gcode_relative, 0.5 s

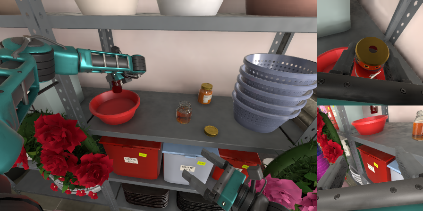R 401 83 959, 23 97 -1, 97 -23 1, 94. L 554 561 1085, 18 86 -47, 98 -21 0, 54. Camera 116 46 1355, 71 43 -56, 52 -85 0

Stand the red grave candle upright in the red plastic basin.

T2 G91 G1 X-45.2 Y21.7 Z0.1 A-0.1 B-0.5 C9.0 S49.9
